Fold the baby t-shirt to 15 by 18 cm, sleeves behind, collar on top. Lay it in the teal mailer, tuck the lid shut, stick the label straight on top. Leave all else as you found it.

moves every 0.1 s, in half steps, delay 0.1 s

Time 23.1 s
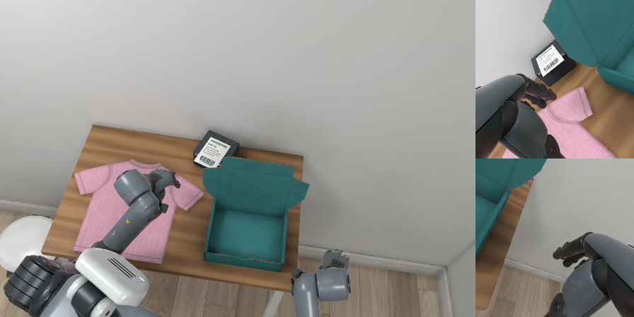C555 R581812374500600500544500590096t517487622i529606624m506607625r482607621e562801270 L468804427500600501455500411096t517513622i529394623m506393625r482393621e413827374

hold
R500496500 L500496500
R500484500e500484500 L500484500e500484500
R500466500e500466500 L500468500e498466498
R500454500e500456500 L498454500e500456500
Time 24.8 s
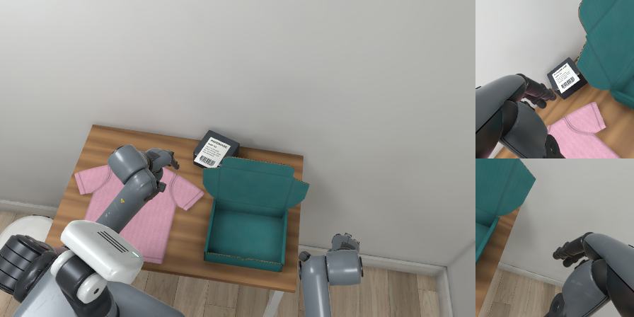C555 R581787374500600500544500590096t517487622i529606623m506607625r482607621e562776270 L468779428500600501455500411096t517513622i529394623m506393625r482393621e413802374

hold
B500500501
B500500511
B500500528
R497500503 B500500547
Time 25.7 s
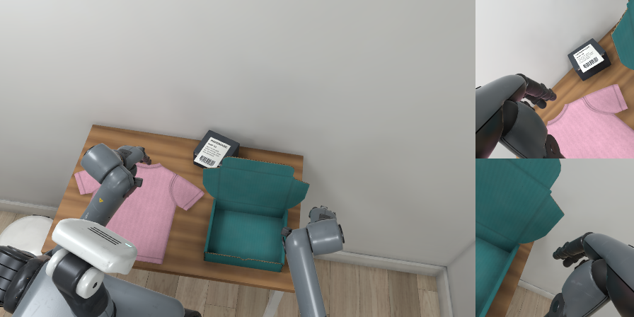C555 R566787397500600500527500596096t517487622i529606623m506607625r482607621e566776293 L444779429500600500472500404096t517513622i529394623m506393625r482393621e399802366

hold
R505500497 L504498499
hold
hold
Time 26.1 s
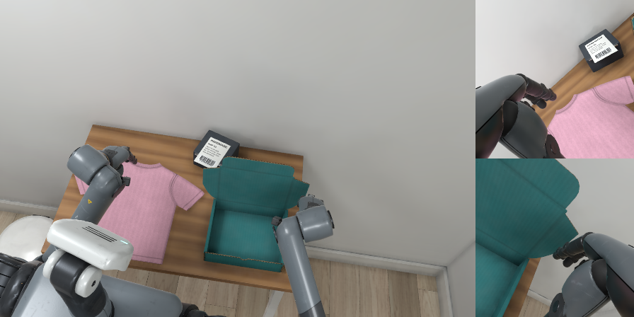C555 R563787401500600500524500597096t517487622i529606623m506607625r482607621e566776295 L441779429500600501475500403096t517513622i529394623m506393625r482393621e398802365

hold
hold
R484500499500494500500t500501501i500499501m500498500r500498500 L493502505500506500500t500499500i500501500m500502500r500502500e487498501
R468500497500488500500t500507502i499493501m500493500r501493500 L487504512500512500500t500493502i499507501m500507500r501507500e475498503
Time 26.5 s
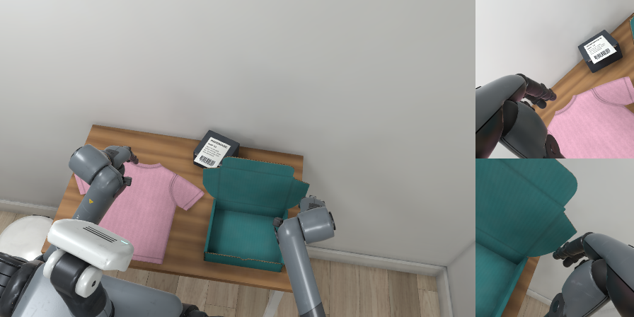C555 R563787400500600500524500597096t517487622i529606624m506607625r482607621e566776295 L441779429500600501474500403096t517513622i529394623m506393625r482393621e398801365

R458500497500486500500t500511501i499489501m500488500r501488500 L481504514500514500500t500489502i499511501m500512500r501512500e471496504
R454500496500486500500t500514501i499486501m500488500r501488500 L478504516500514498500t500486501i499514501m500512500r501512500e471496502
R452500496500484500500t500513500i499488500m500488500r501488500 L480506516500516498500t500487500i499513500m500512500r501512500e475498501
R450502495500482500500t500512500i499489500m500488500r501488500 L480508518500518500500t500490500i499512500m500512500r501512500e482498500
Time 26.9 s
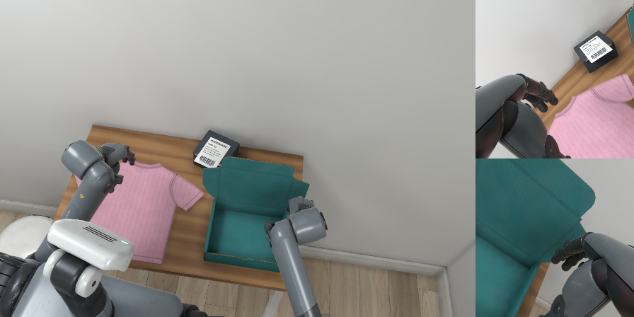C555 R554787399500600500513500599076t517500624i528592625m506594625r483594621e566777295 L437780432500600500464500407077t517500624i528408625m506406625r483406621e391801366

R447502497500480500500t500513500i499489500m500488500r501488500 L478508518500518500500t500489500i499511500m500512500r501512500
R443502498500480500500t500512500i499489500m500488500r501488500 L477508520500518500500t500494500i500505500m500510500r501510500
R439500497500480500500t500504500i500499500m500499500r500495500 L475510521500518500500t500496500i500505500m500505500r500505500
R440502495500480500500t500512498i500494499m500498499r500496500 L475510521500520500500t500497500m500503500r500503500
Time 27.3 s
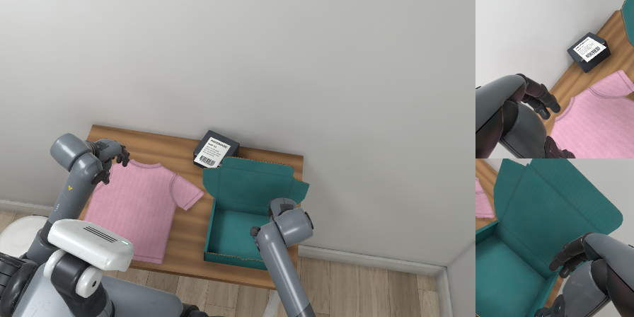C555 R542788399500600500498500600048t517515624i526579625m506580625r485579621e566777296 L432782436500600500451500413053t517489624i527419625m506419625r484420621e388800366

R446504496500480500500t500501500i500497500m500496500r500498500e493512515 L478510518500518500500t500497500
R453504498500484500500t500504500i500495500m500496500e448568534 L482508515500514500500t500501500m500501500
R456504497500486502500t500497500i500499500m500499500e388622555 L483508513500514500500t500497500i500503500m500502500
R447504497500482502500t500499500m500499500e348624567 L480510516500516500500t500499500i500501500m500501500
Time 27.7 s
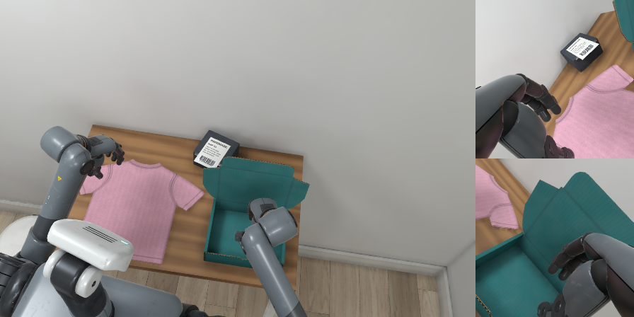C555 R531788398501600500486500599041t517519623i526576625m506577624r485577621e561784300 L428784440500600500441500419049t517487624i526422625m506421625r485421621e386800366

R437506499498480500500e349590565 L476512517500518498500t500495500i500502500m500501500
R429506497498478500500m500498500e376554553 L473514519500520498500t500499500i500499500m500499500
R427506496498476500500e408530535 L475514519500522500500e476490507
R427506498500474498500e444514521 L477514520500522500500e459484508
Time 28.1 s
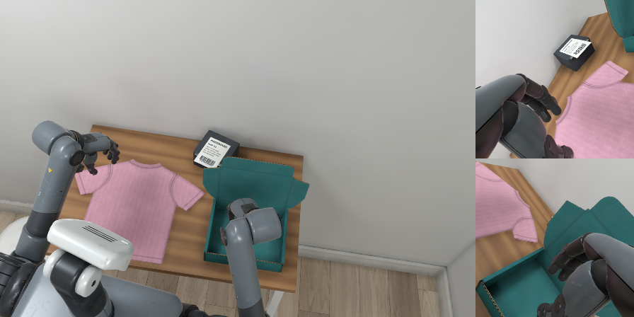C555 R518789398500600500471500596042t517518623i526575624m506576624r485577621e531804313 L423786444500600500430500428045t517484624i526423625m506422625r485421621e384799367

R424508500500474500500e475504513 L475516519500522500500i500499500e462484506
R422508501500476500500e494500511 L475516519500522500500
R421506503500474500500e518494512 L476516517500522500500
R424508502500474502500e521492517 L478518518502522500500
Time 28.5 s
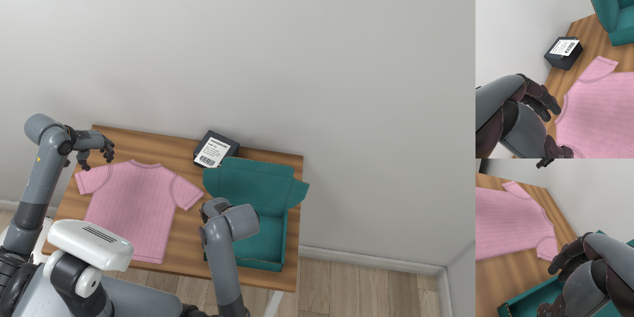C555 R501791398501600501453500588041t517518623i526575624m506576624r485577621e523806316 L418790448500600500419500442047t517485624i526422625m506421625r485421621e377796369

R424510502500476502500e504496521 L478518516502522500500
R421510503500476500500e491498525 L478518516500520500500
R421510505500476500500 L479518514500520500500
R423512506500476502500 L481518512500520500500
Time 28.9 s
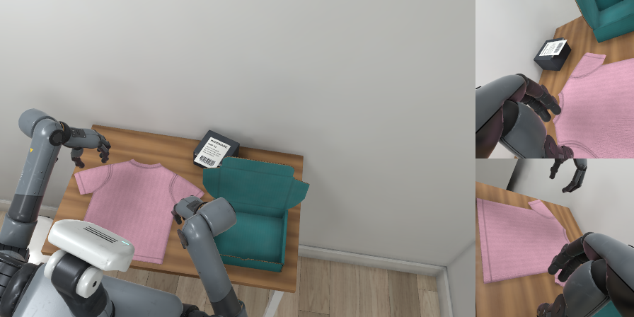C555 R484793398501600500437500578041t517518623i526575624m506576624r485577621e525805321 L413794452500600500410500456047t517485624i526422625m506421625r485421621e375794371

R423514506500476502500e494494527 L481520512500518500500
R423516506502476502500e509486535 L483520513500518500500e484486509
R425518504500476502500e505488534 L483520511500518500500e472480508
R427520505500478502500e493490533 L483520511500518500500e474482507
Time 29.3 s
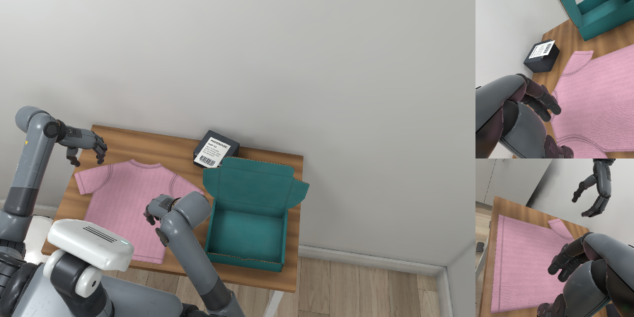C555 R464797400501600500422501563041t517518623i526575624m506576624r485577621e524802330 L408799455500600500404500472047t517485624i526422625m506421625r485421621e370790374

R425520506502478502500e502484537 L481522510500518500500
R427522507502478500500e502482539 L484522509500516500500
R431524506500478500500e495482540 L488522508500516500500
R431524506500480502500e499480543 L488522508500514500500
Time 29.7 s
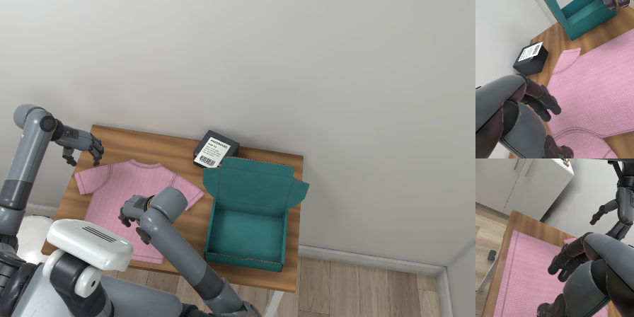C555 R450801401501600500414501550041t517518623i526575624m506576624r485577621e524800337 L405803457500600500401500483047t517485624i526422625m506421625r485421621e368787375

R433524506502482502500e498476545 L486522507500514500500
R435524506502482502500e498474545 L486522507500514500500
R438522505500482502500e494472546 L489520506500514500500
R441522506500482502500e496466548 L490520506500512500500
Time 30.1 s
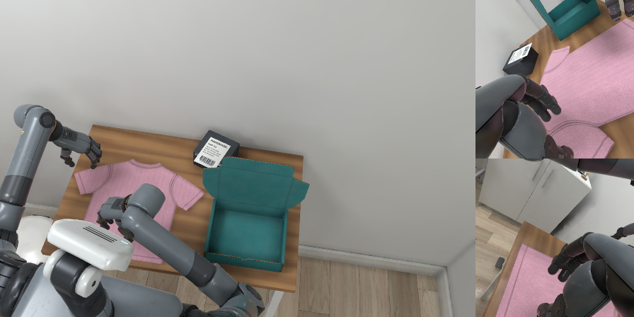C555 R433807403501600500406501535041t517518623i526575624m506576624r485577621e523793350 L402809459500600500400500496047t517485624i526422625m506421625r485421621e368785378

R443522506500484502500e497460551 L492520507500510500500
R446522505500486502500e494460548 L493520505500510500500
R450520505502486502500e487464540 L493520503500510500500
R454520506502486502500e477474530 L493518503500510500500
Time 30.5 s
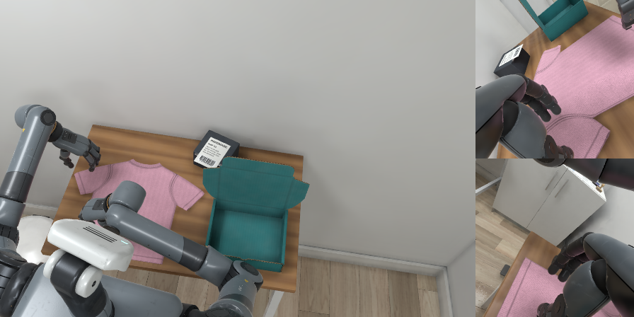C555 R421813404501600500403501523041t517518623i526575624m506576624r485577621e521784360 L400813460500600500400500504047t517485624i526422625m506421625r485421621e369784380

R456518505500488502500 L494514501502508500500
R460518504500490502500 L494514501502506500500
R462514504500490502500 L496514501500506500500
R475510503 L498508502
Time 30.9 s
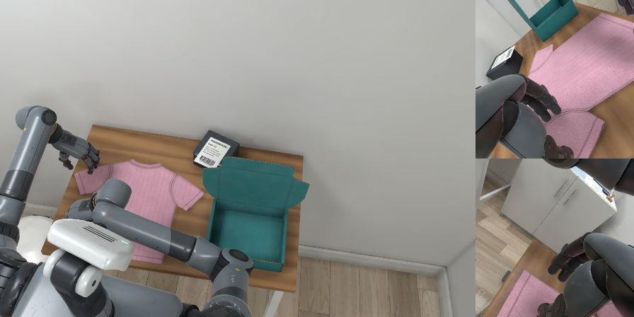C555 R412817405500600500401500514041t517518623i526575624m506576624r485577621e513781364 L399817461500600500401500510047t517485624i526422625m506421625r485421621e369783380

R492504500502498500500 L500504500500502500500
hold
hold
L500498500
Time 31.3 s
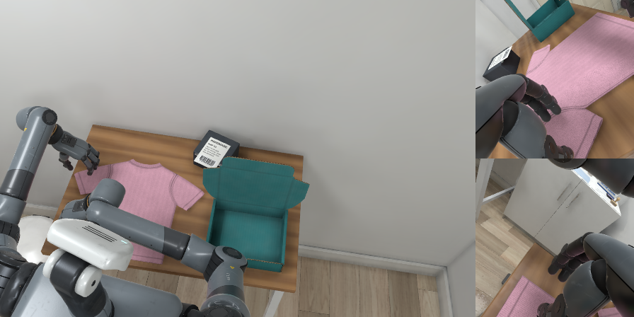C555 R409818405500600500401500512041t517518623i526575624m506576624r485577621e512781364 L399818461500600500401500512047t517485624i526422625m506421625r485421621e369783381

hold
R500502500 L500502500
R500508498 L502508498
R501516496 L507514497
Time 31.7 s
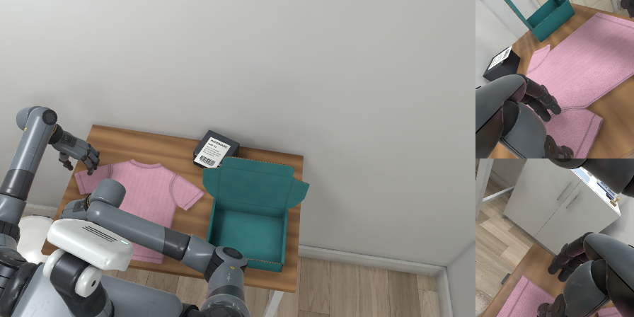C555 R409818405500600500401500512041t517518623i526575624m506576624r485577621e512782364 L399818461500600500401500512047t517485624i526422625m506421625r485421621e369783381

R501520496 L509520498
R501522496 L509522498
R501524494 L509522498
R499524494 L506522499
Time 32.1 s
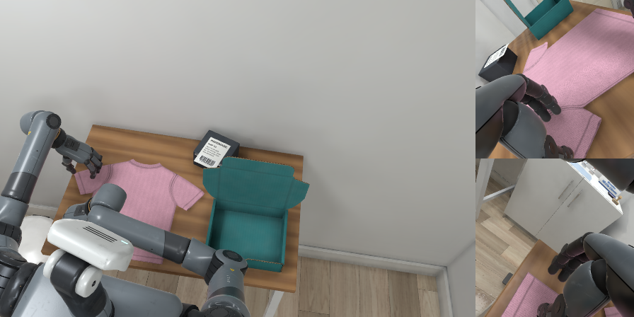C555 R409823404500600500401500512041t517518623i526575624m506576624r485577621e512783363 L400823460500600500401500512047t517485624i526422625m506421625r485421621e370784380

R499524496 L504522499
R500522498 L502522498
R500522498 L502520498
R500520500 L502516500
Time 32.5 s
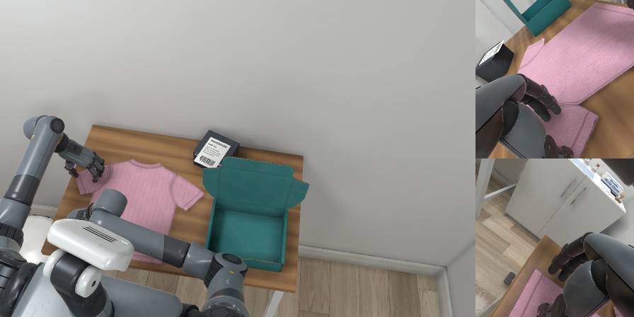C555 R409828404500600500401500512041t517518623i526575624m506576624r485577621e512785361 L401828460500600500401500512047t517485624i526422625m506421625r485421621e371786379

R500516500 L500514500
R500514500 L500512500
R500510500 L500510500
R500508500 L500506500
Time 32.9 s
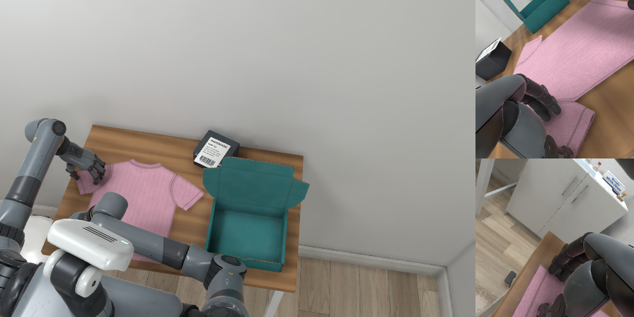C555 R409832404500600500401500512041t517518623i526575624m506576624r485577621e512786360 L401831460500600500401500512047t517485624i526422625m506421625r485421621e371786379

hold
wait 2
R502504500 L500504500
R502508500 L500506500m500501500
Lt499500499
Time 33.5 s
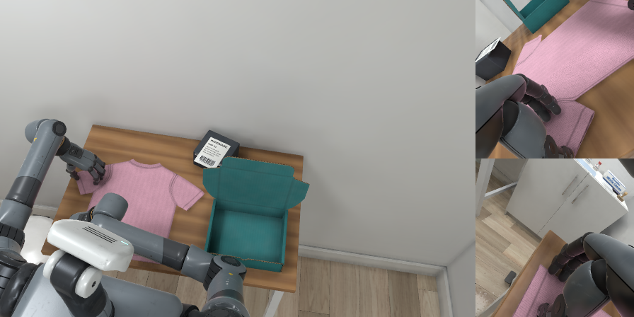C555 R409832404500600501401500512041t517518623i526575624m506576624r485577621e512786360 L401831460500600500401500512047t517485624i526422625m506421625r485421621e371786379

Rt500499501 L500506500
hold
Li500499500
R502508500t500501500i500499500m500499500r500498500 Lt500499500i500501500m500502500r500502500
R506506499t500505500i500496500m500495500r500495500 L504504501t500495501i500505500m500505500r500505500
R510504500r500495500 L508504500
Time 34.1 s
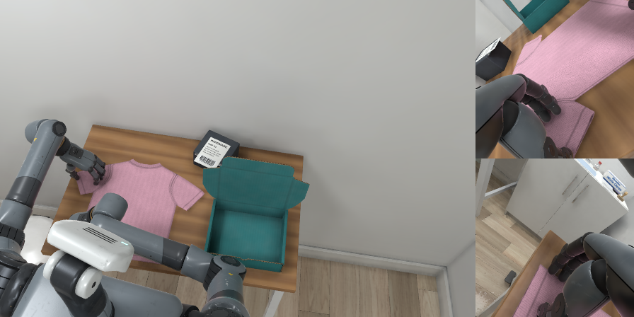C555 R410832403500600501401500512040t517519624i526575624m506575624r485576621e512786360 L401831460500600500401500512046t516485623i526423625m506422624r485422621e372786379

R508504500t501503500i500499500m500499500r500495500 L506504499m500504500r500504500
Rt501513497i499493499m500497499r500495500 Lt501493499i500504500r501506500
Rt502520495i499489498m500495499r500496500 Lt502483496i499509498m500504499
Rt501516496i499491498r500497500 L500504500t502480496i499511498m500506499r500505500
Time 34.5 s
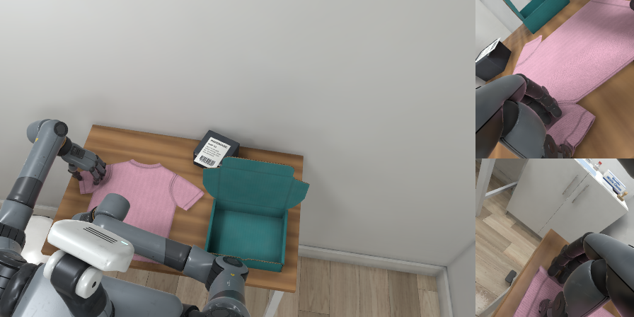C555 R411832403500600501401500512026t517528622i526569624m506571624r485569621e513786360 L402831460500600500401500512035t517479623i526428625m506427624r485429621e372786379

Rt501507499m500496500r500496500 Lt501488497i499507498r500504500
Rt500497501i500500501r500496500 Lt500499500i500502500r500504500
R502500500t500498501i500499501m500498500r500496500 L502502500t500500501i500502500m500503500r500505500
R506500499t500502500i500497500m500497500r500497500 L506502499t500498500i500503500m500503500
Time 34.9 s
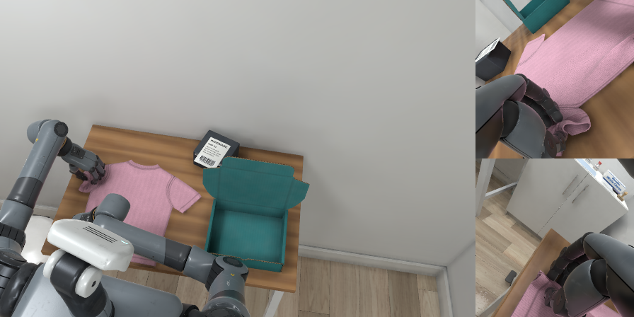C555 R411832403500600501401500512010t518538620i525563623m506566623r486565621e513786360 L403831460500600500401500512014t518465620i525436623m506432623r486434621e372786379

R508502500t500503500r500497500 L508500500i500503500m500503500
Rt500501500r500497500 L506500499t500498500i500502500r500502500
Rt499497501i500500501 Lt500502501i500500501m500501501r500502500
Rt499495502i500502501r500498500 Lt499504502i500499501m500500501r500503500
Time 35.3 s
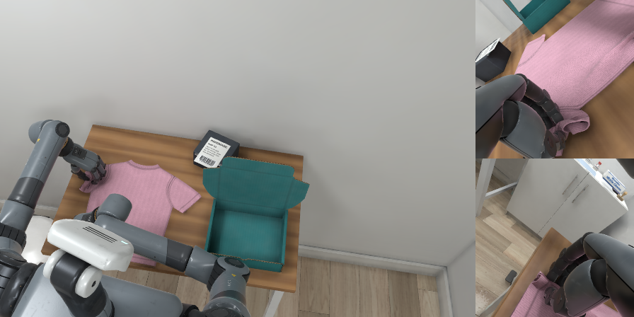C555 R412832403500600501401500512006t518539621i525560623m506564623r486561621e514786360 L404831460500600500401500512009t518463621i525440623m506436623r486438621e372787379

Rt499495502m500500501 Lt499505502r500503500
Rr500498500 Lm500500501
Rt500496501 Lr500502500
hold
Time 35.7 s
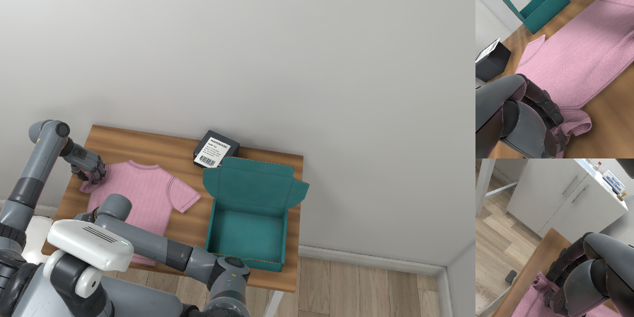C555 R412832403500600501401500512011t517536622i525562624m506563624r486559621e514786360 L404831460500600500401500512013t517467623i525439624m506437624r486441621e372787379

Lm500501500
R504502499t500505499i500497500m500498500 L502504500t501494498i500503499m500503499r500501500
R506502499t501515495i499491497m500495498 L504504501t502484495i499509498m500505498
Rt503523490i499486495m500492497 L504502501t503476490i499513495m500507497
R502502500t503520492r500498500 Lt502481492i499511496m500506498r500501500
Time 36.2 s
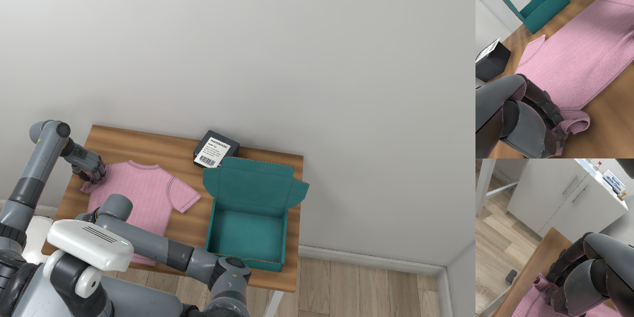C555 R413832403500600501401500512001t517541620i525558623m506560623r486559621e515786359 L405831460500600500401500512001t518459620i524443623m506441623r486443621e373787379

Ri499489496m500494498 Lt502483493i499511496m500505499
Lr500501500
Rt503518492i499488496m500493498r500498500 Lt502483493i499512496m500505499r500502500
Ri499487496 Lt502482492i499514495m500506498r500503500
R500500500 L502500498
R500498500500500502500t503519491i499486495m500493497r500498500 L506494499500500502500t502481492i499514495m500506498r500502500
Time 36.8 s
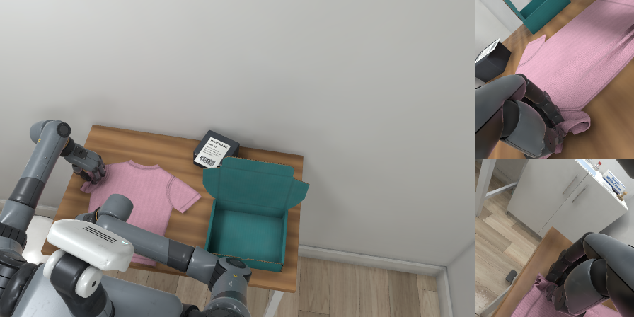C555 R413832403500600501401500512000t517542621i525558624m506559624r487556621e515786359 L405831460500600500401500512000t518458621i524443624m506443623r487446621e373787379

R502494500501500506500m500492497 L511486498501500504500m500506498
R504490499500500508500t503520491 L515480497501500504500i499515494r500501500
R506488499502500511500 L517478496501500506500t502480491i499516494m500507498r500502500
R506490499501500513500i499486494 L521476496500500508500
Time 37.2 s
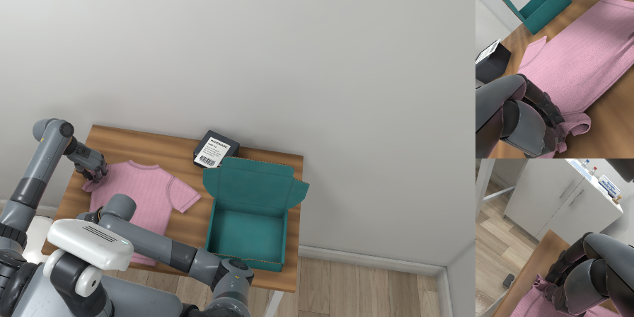C555 R413831403495600501401495512000t517542621i525558624m506559624r487554621e517787358 L407828459497600501401497512000t518458621i524443624m506444623r487447621e373787379

R506490499501500513500i499485494m500492497 L526474495500500508500t503479491
R506488499501500513500t503520491r500499500 L528474496500500508500t503478490i499516493m500507497r500501500
R508490500501500513500 L529476496500500508500r500501500
R509490498501500515500 L530478494502500509500i499517493
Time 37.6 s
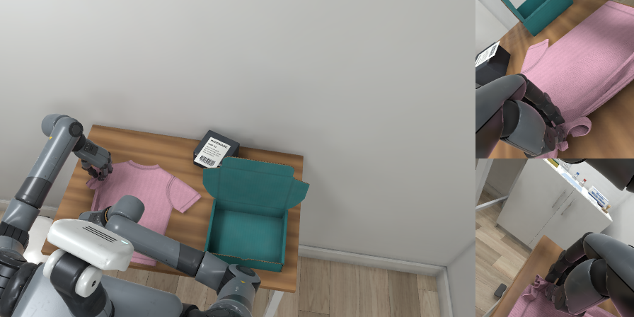C555 R414828403485599502402485512000t517542621i525558624m506559624r487554621e521788356 L412823458491600501401490512000t518458622i524443624m506445624r487449621e374787379

R511492498503500515500t503521490 L530480492502500511500
R509492498503500515500 L530482494500500510500
R509494498501500513500 L529484496500502508500
R507496497500498510500 L527486498500500508500r500501500
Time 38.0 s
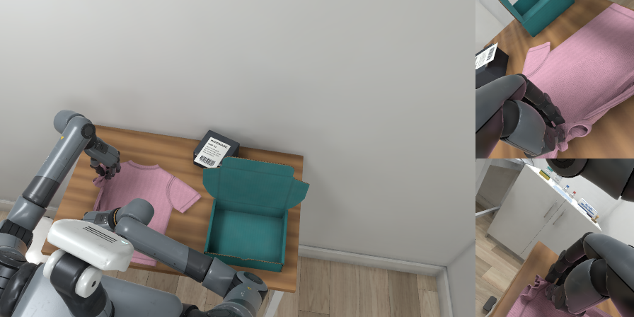C555 R416826403474597504404474512000t517543621i525558624m506559624r487553621e525790352 L419818457483599502402483512000t518459622i524443625m506445624r487449621e376787381

R506496499500500508500 L521490496501500506500
R504498499501500504500 L511494498
hold
R498500500
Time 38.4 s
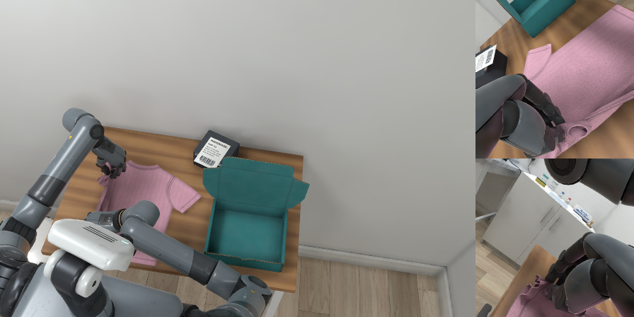C555 R417826402470595504405469511000t517543621i525558624m506559624r487553621e528791350 L422816457480598503403479512000t517459622i524443625m506445624r487450621e378786382

hold
hold
hold
R502500498501500504500 L507500497502500502500
R506500499500500508500 L515502497501500506500
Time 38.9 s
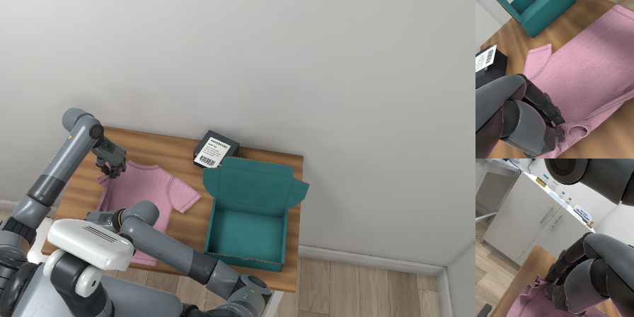C555 R417826402470595504405469511000t517543621i525558624m506559624r487553621e527791350 L422816457480598502403480512000t517459622i524443625m506445624r487450621e377786382

R509500498500500510500 L521504496501500506500
R511500498502500511500 L525504497501500506500
R511502498501500513500 L526506495500500508500
R509502498501500513500 L526510495502500511500
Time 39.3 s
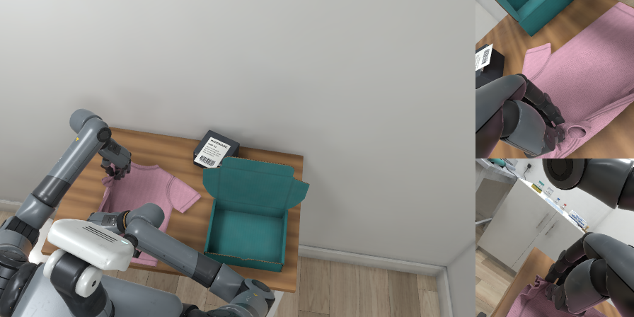C555 R418826402463593505408463511000t517543621i525558624m506559624r487553621e530792347 L426817456475597503404475512000t517459622i524443625m506445624r487450621e379786383

R511502498501500513500 L526512495502500511500
R511502498501500515500 L526512495502500509500
R509504498501500515500 L524514495502500509500
R509504498501500515500 L522518494502500511500
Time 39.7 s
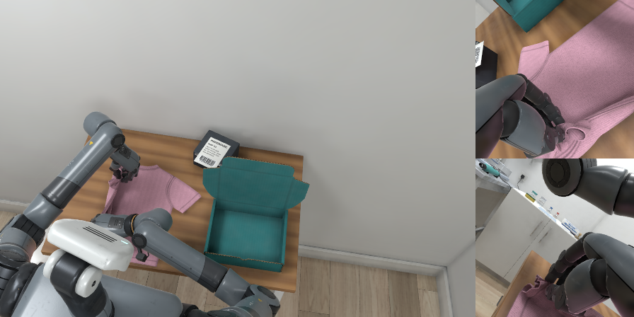C555 R420826402452588506413452511000t517543621i525559624m506559624r487553621e534793343 L432820455467594504406467511000t517459622i524444625m506445624r487450621e383786385

R509504498503500513500t503520491 L519520496500500510500m500507497
R508506500502500511500 L517518498500500508500
R506506501502500511500 L515516497503500507500
R504506499500500508500i499484494m500491497r500499500 L513516497503500507500
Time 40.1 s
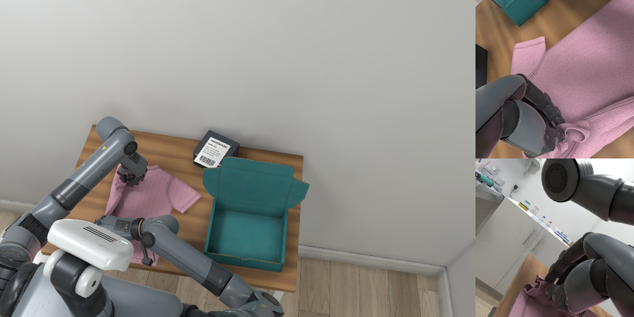C555 R421827402444583507418444510000t517544621i525559624m506559624r487553621e535794340 L436824454460592505409460511000t517459622i524444624m506445624r487450621e386786385

Rm500491496
Lt503477489
Rt503521490i499483493m500491496
hold
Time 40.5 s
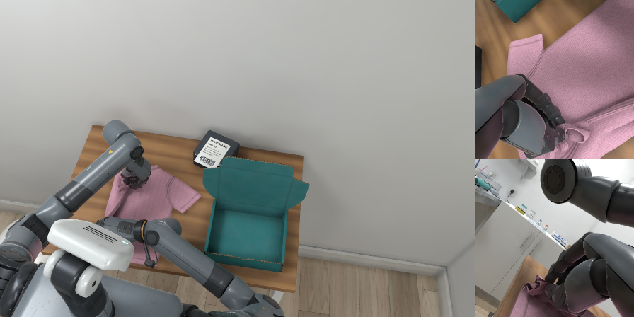C555 R422827402442581508420441510000t517543621i525559625m506558625r487553621e535795339 L437826454458591506410458511000t517459622i524444624m506445624r487450621e387787385

Rt503520490 L500500500t503478490
R504500499500500498500t502512494i499489495m500495497r500503500 L504502499498500498500t502486494i499510496m500502498r500495500
R508500500499500494500t501496500i500500499m500503499r499507499 L509502498499500496500t500503500i500498499m500493500r499487501
R509500498498498489500t500485502i501507500m500508500r499513500 L511500498499500496500t499514502i501489500m500488501r499484500
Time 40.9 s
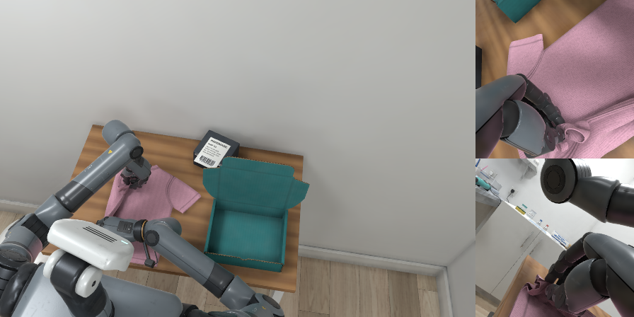C555 R422827402443582508419443510000t517543621i525558624m506558625r487554621e536794339 L438826454459591505409459511000t517459622i524443625m506445624r487448621e387787385

R509500498500498490500t500483502i501508500m500509500r499510500 L511500498499500494500t499517502i501488500m500487501
R509500498500500492500t500486502i501508500r499508500 L511502498499500494500r499492499
R509500498498502491500t500494501i500503500m500502500 L511502496499500494500t500506500i500496500m500497500
R508500500498500491500 L511502498499500494500r500498500
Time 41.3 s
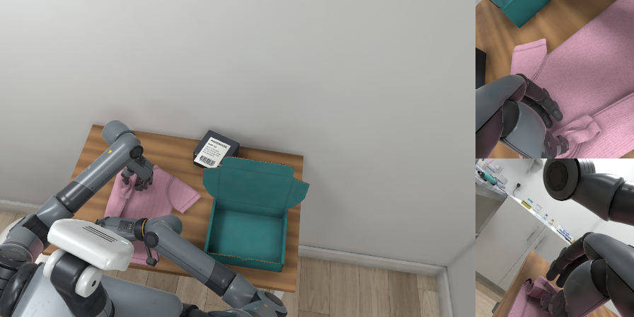C555 R424828401449586507415449510024t517527623i525567624m506567624r486566621e537793340 L440826454463593504408463511026t517474624i525432624m506431625r486433621e388787385

R508500500500500492500t500501500 L511500498
L506500499500500498500i500501500
R502500500500500498500
R500500500
